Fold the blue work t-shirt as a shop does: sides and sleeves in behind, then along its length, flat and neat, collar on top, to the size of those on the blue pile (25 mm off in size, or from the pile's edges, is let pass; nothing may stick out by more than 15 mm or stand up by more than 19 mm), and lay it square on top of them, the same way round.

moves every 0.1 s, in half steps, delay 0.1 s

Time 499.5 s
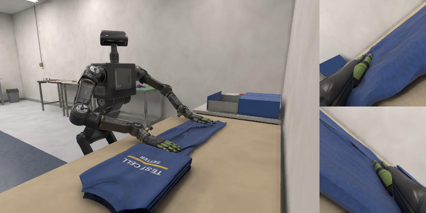C512 R514614470540588475575453453030t556604574i527643596m504654602r482645598l460623585e407558470 L584615579539589476425546547030t555396574i527356597m504347602r483355597l460377585e516551664

Rr501498501
Rt498501500 Lt499500501
Rt498500500
hold
Rt499500500i500497502m500498502r500499501
Rt498501500
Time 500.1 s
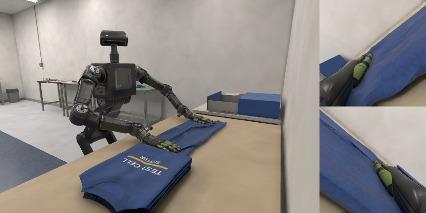C512 R514614470540588475575453453029t551605574i527644597m504653602r483644597l460623585e407558470 L585615579539589476425546547030t556396574i527356597m504347602r483355597l460377585e516551664

hold
Rt499501500
Rt501500500l501500500
R499508502 L501504506t499500500
R501508506t501499500i499498503r500500502 L504504509
R504508509 L506502515
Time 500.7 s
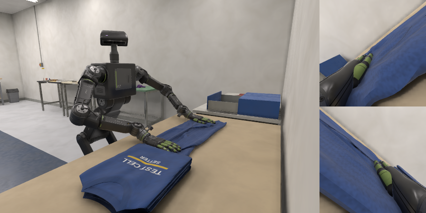C512 R514615470540588475575453453028t551605574i526643596m504653602r482645597l461623585e407558470 L585615579539589476425546547030t556396574i527356597m504347602r483355597l460377585e516551664

R507508513 L508502516t498500501
R510508514t499500500l500499501 L509504518t497499501
R510508516t499501500i500498503r501500500 L511504520t496499501
R510508516t499501500i501498503 L511502520
R512508516l499499501 L511502520
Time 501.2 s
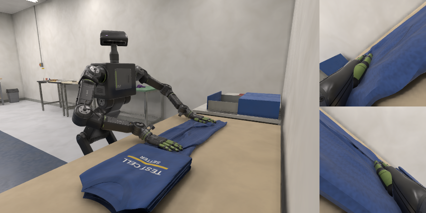C512 R517615473540588475575453453028t550606574i526644597m504653602r482646597l460623585e410560471 L587615583538589476424546547029t554396574i527356597m504347602r483355597l460377585e516550666

R512508516t501499500i501497503m501498503 L511502520
R510508516t502499500r500499500 L511502520
R510508514e517500504 L509502518
R507508511t500500501r500498501l501500501 L506502515
R504508509t499500500r500499501 L505504511
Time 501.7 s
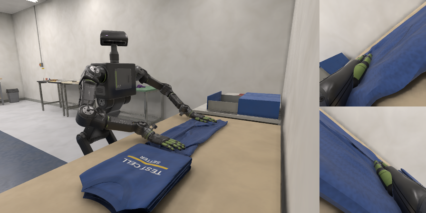C512 R520614477540588475575453453028t551605574i527643597m504653602r483645597l459623585e414561473 L590615587539589476424546547029t553395574i527356597m504347602r483355597l460377585e515549667

R501508506t501500500m501498502 L504504507
R501508504t501500500l500500499 L501502506
Rt501500500
Rl500501498
Rl500500499
R496504501r499499501l500501498 L500498502
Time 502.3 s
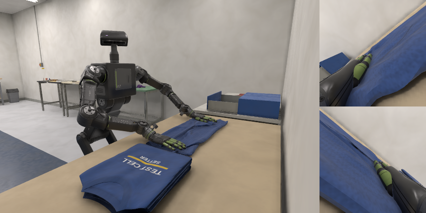C512 R521614477540588475575453453028t551605574i527643597m505653602r483645597l460622586e414561473 L590615588539589476424546547029t553395574i527356596m504347602r483355597l460377585e515549667

R496494501l500501497 L500488502
R498480500l500501497 L500474502
R498462500501500504500t501500500m500498501r500500501l500502495 L500458502500502502500e513464511
R496444501501498504500t503499500i500500499m500500499r500501500l500502497 L496444501t502500500e516450515
R490434502504496507500t504499500i500502498m499502498 L492434500503504505500t503500500e515444517
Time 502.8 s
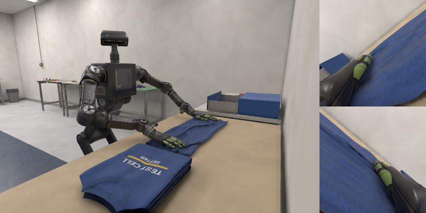C512 R521609478538589476576455453026t552605574i527641599m505651604r482645598l460623585e414557470 L591609588538590476424545548029t552395575i527356597m504347602r483355598l460377585e517542670

R484430504506494509500l500499501 L486430501506506507500t503501499e511440520
R477430508504494509500r500500499 L480430503506506507500e505442521
R470432512504494507500t501500500r501500500l500499501 L474430504506504509500t501500500
R463432515504496507500 L468432506506504509500
R457438517506496509500t499500500 L465436507504506507500
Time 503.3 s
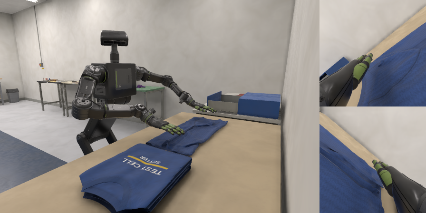C512 R515591480533593481581462455030t556604574i527643597m504653602r482645597l460623585e410546463 L586590589531593479424537553030t556396574i527356597m504347602r483355598l460377585e518527676

R459444516506496507500t497501500i500500499 L466446504504506507500
R465458515503496505500 L470458503503504505500t501500500
R472470511t499500500r500500499e489476488 L476468502503502503500
R479480507501498504500e492482492 L482478502503502503500
R488490503t502499500r499500500e495492497 Lt499500500
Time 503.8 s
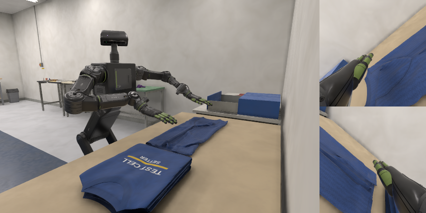C512 R505579484529595485584468457029t554604574i527643596m504653602r483645598l460623585e405540460 L578579590525595481424532557030t557397574i527356597m504347602r483355598l460377585e515521681

R496496501t501500500
Lt498499500
L498498500
hold
hold
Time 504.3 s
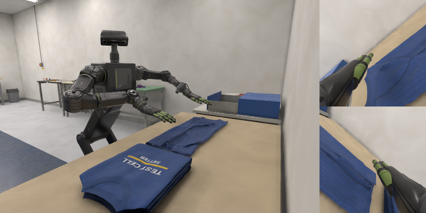C512 R504578485527595485585469457029t556604574i527643596m504653602r482645598l460623585e405539460 L577578590525595482424531557029t556396574i527356597m504347602r483355598l460377585e515520681

Lt507505502i499503504m500501501
Lt521525515i497510510m500510509r501504504l500501501
Lt519555534i495525521m500521516r502512512l503504506
Lt491580545i495533523m500532518r504525519l506509510
Lt445590535m500531514r504527517l510514514
